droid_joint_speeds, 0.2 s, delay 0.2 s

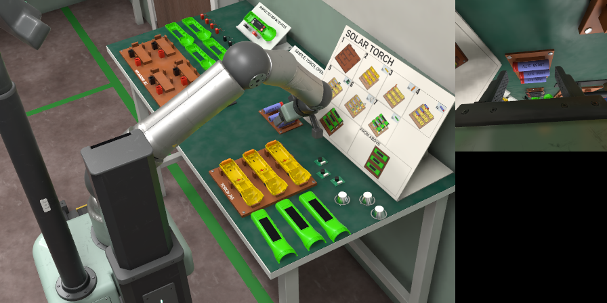R joints 99 54 24 90 33 40 -112, 256 -570 42, 65 1 -76, -1 100 0, 76. Torso joints 493. Camera -1019 140 1206, 70 -28 -66, -44 -90 -9

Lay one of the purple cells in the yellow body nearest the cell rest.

[0.00, 0.06, 0.00, -0.02, 0.00, -0.03, -0.02, 0.31, 0.000]
